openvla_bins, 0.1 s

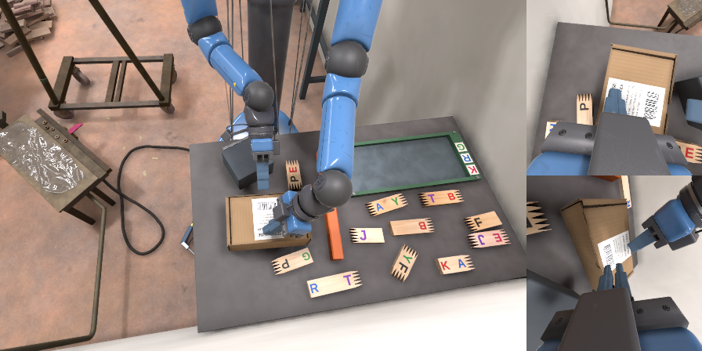R 0 23 743, 5 97 23, 8 22 -97, 8. L 17 137 712, -55 50 67, -12 -84 52, 0. Base. Camera 1662, 3 -43 -90

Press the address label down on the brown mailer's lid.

116 118 125 128 128 128 131 128 122 130 128 128 128 0 128 128 128
